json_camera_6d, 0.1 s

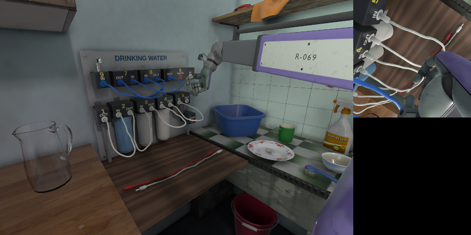R 49 -135 770, -85 43 -29, 26 83 49, 9, tips 18 28 104, 17 68 105, 7 36 87, -9 32 78, -19 33 70. Base. Camera 462, -3 -95 -31
{"arm": {"position": [0.049, -0.135, 0.770], "rotation": [-0.450, -0.341, 0.825, 0.260, 0.834, 0.486], "gripper": 0.009, "thumb": [0.018, 0.028, 0.104], "index": [0.017, 0.068, 0.105], "middle": [0.007, 0.036, 0.087], "ring": [-0.009, 0.032, 0.078], "little": [-0.019, 0.033, 0.070]}, "base": [0.000, 0.000, 0.000]}

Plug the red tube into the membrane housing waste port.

{"arm": {"position": [0.051, -0.091, 0.733], "rotation": [-0.541, -0.402, 0.739, 0.281, 0.741, 0.609], "gripper": 0.009, "thumb": [0.018, 0.028, 0.104], "index": [0.017, 0.068, 0.105], "middle": [0.007, 0.036, 0.087], "ring": [-0.009, 0.031, 0.078], "little": [-0.018, 0.033, 0.070]}, "base": [0.000, 0.000, 0.000]}
